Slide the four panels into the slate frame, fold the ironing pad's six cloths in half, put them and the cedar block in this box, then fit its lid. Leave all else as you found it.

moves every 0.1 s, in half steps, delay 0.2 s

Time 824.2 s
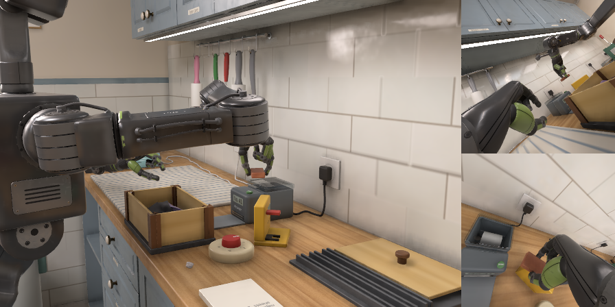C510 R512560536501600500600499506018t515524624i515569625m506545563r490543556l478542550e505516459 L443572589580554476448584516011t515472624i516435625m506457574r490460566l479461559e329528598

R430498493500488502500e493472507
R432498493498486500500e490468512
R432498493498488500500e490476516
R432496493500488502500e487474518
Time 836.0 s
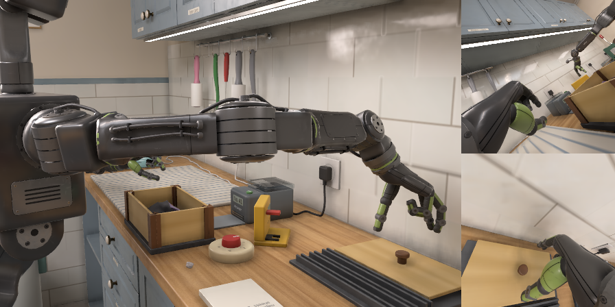C510 R588574468500600500600500504082t515499625i524594627m507598625r490541565l479539560e504520417 L443572588580554476448584516011t515472624i516435625m506457574r490460566l479461559e329528598

R496508499t500511500i500491499m500488500
R496512499t500507500i500489500m500488500
R496512501t500504500i500501500m500499500
R496514501502502500500t501508500i500499500m500498500l500500499
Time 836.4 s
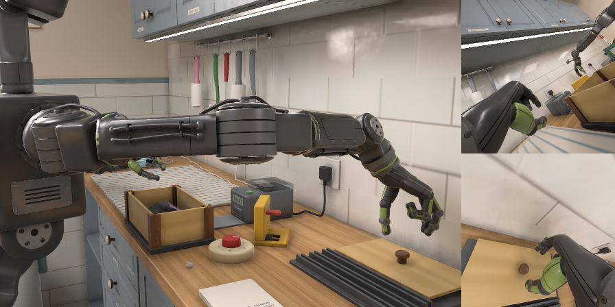C510 R587576468500600500600500504058t515511624i524584625m507584625r490541565l479539560e504521417 L443572588580554476448584516011t515472624i516435625m506457574r490460566l479461559e329528598

R496514501t500499500m500499500l501500500
R496514499t500505500i500494500m500495500l500500499
R496514499t500498500m500497500l500499500
R496512501t500506500i500498500m500498500l500500499
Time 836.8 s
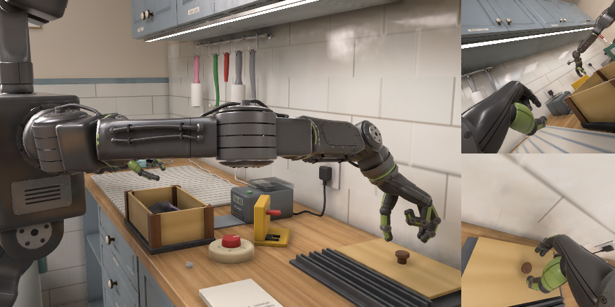C510 R587580468500600501600500503051t515515624i524582626m507581625r490541565l479539559e504522417 L443572588580554476448584516011t515472624i516435625m506457574r490460566l479461559e329528598

R496510501t500498500i500499500l500500501
R496508501
R496504499
Re500496502
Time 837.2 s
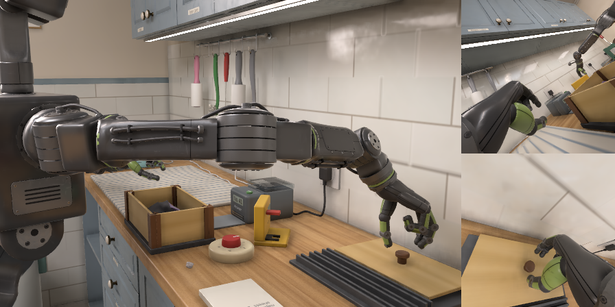C510 R586583468500600501600500503050t515515624i524580626m507580625r490541565l478539560e504523417 L443572588580554476448584516011t515472624i516435625m506457574r490460566l479461559e329528598

R498498498
Rr500499501
hold
R498498500i500499500
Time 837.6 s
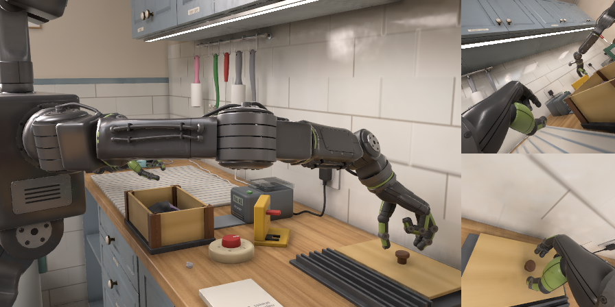C510 R586583468500600501600500503052t515514624i524580626m507580625r490540566l478539560e504523417 L443572588580554476448584516011t515472624i516435625m506457574r490460566l479461559e329528598

hold
R498500500t500502500i500498500m500498500
R498504500t500504500r500500499l501500499
R498508500t500501500
R498512500t500503500i500498500m500498500
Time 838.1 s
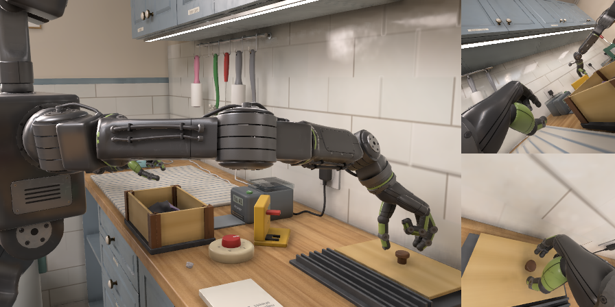C510 R586584469500600501600500503048t515516624i524579626m507579625r490540566l479539560e504523417 L443572588580554476448584516011t515472624i516435625m506457574r490460566l479461559e329528598

R498514500498500498500t500501500m500499500
R498514498t500503500i500498500m500499500
R498512500t500501500i500498500m500499500
R498508500t500503500i500498500m500498500
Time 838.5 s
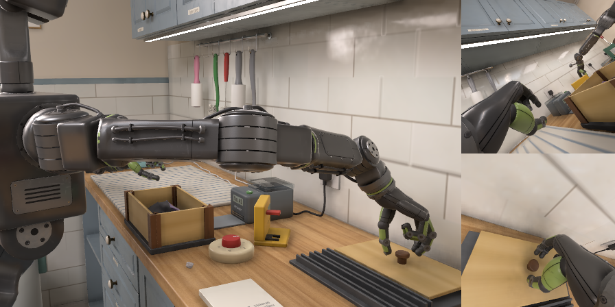C510 R586587469501600500600499504045t515518624i524577626m506577625r490540566l479539559e505524418 L443572588580554476448584516011t515472624i516435625m506457574r490460566l479461559e329528598

R498504500t500501500i500498500m500499500r500500501
Rt500504500i500497500m500498500
Rt500501500i500498500m500499500
Rm500498500
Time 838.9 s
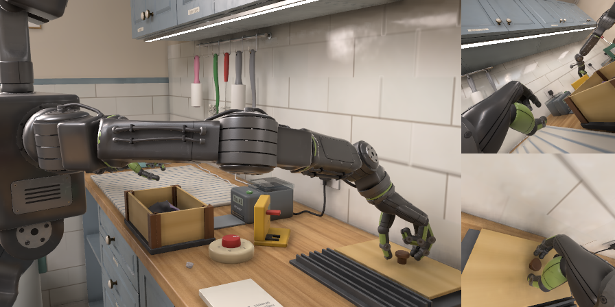C510 R586589469501600500600499503038t515521625i524573626m506574625r490540566l479539559e505525418 L443572588580554476448584516011t515472624i516435625m506457574r490460566l479461559e329528598

hold
Rt500502500i500497500m500498500
R498496500i500498500m500499500
R498494500t501514497i499493498m500494498r500501498l500500499
Rt500507500i500492500m500493500r500501500l500500501
Rt499510500i500489500m500489500l500500501
Rt499495501i500503500m500490501r500500501
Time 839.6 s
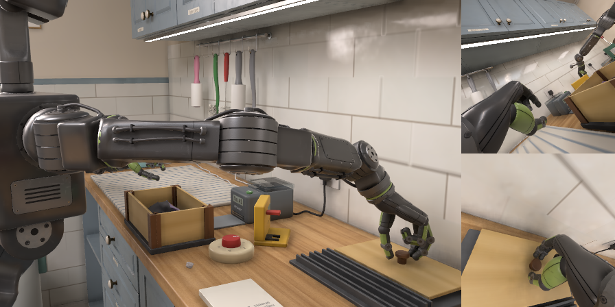C510 R586589469501600500600499503025t516528623i523567625m506570624r490540565l479539559e505525418 L443572588580554476448584516011t515472624i516435625m506457574r490460566l479461559e329528598

Rt501511496i499496498m500497498r500500499l500500499
Rt503528489i498489496m499493495r500500497l500500497
Rt504535485i498485495m499490494l501500497
Rt503525490i499488496m499490495r500500497l501501497
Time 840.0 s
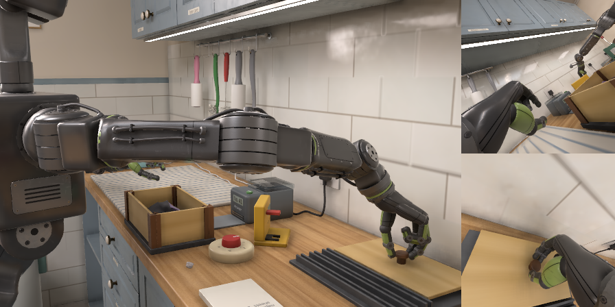C510 R586588469501600500600499503021t515529624i523565625m507565625r490540566l479539559e505524418 L443572588580554476448584516011t515472624i516435625m506457574r490460566l479461559e329528598

Rt503525490i498485495m500487495r500500497
Rr500500497l500500498
Ri498486496r500500497l500500498
hold
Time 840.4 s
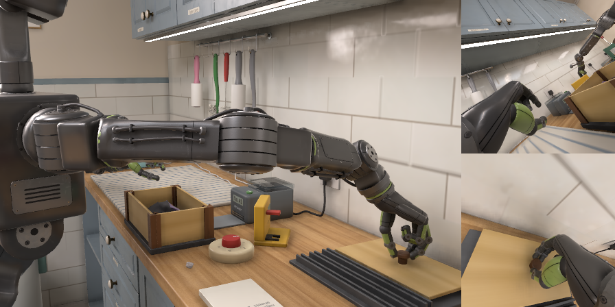C510 R586588469501600500600499504019t515532623i524564625m506566624r490540562l479540556e505525418 L443572588580554476448584516011t515472624i516435625m506457574r490460566l479461559e329528598

Rt503526490m499488495r500501497l500501498
hold
hold
R498494498r499501498l500501498
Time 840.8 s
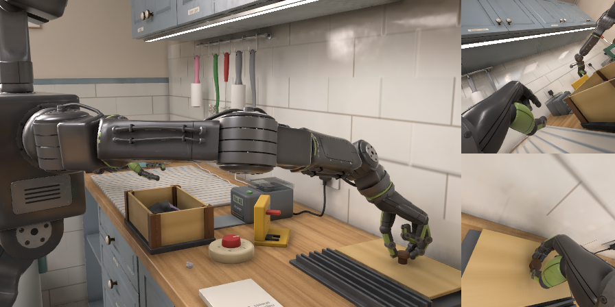C510 R586588469501600500600499504018t515532623i524564625m506566625r490541558l479541553e505524418 L443572588580554476448584516011t515472624i516435625m506457574r490460566l479461559e329528598

R498492498
R498486500
R498482500
R498476500t504529487i497484494m500486494r500501500
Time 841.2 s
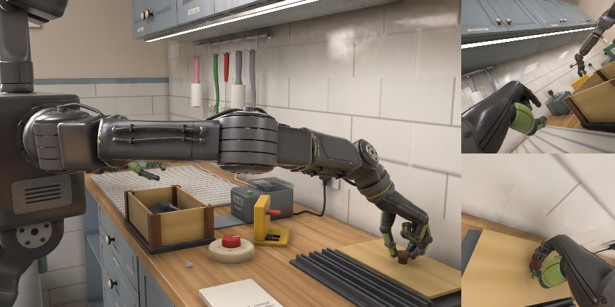C510 R586588469501600500600499503018t515532623i524564625m505566625r490542556l478542551e505524418 L443572588580555476448584516011t515472624i516435625m506457574r490460566l479461559e329528598

R498472498t505533485i497482493m500484493
R498466498t505536482i497480492m500482492
R498462500
R498456500
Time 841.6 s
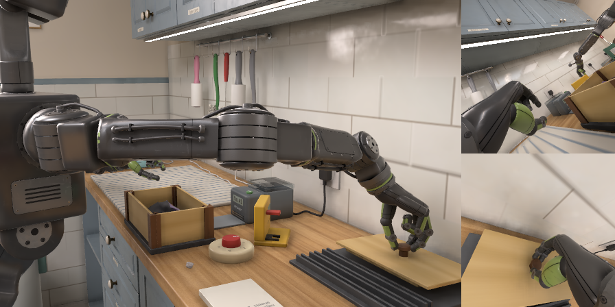C510 R586582469501600500600499503017t516532623i524564625m506565625r490543556l478542551e504523417 L443572588580554476448584516011t515472624i516435625m506457574r490460566l479461559e329528598

R496452501i496480492
R496450501
R498450498500498500500
R498454498
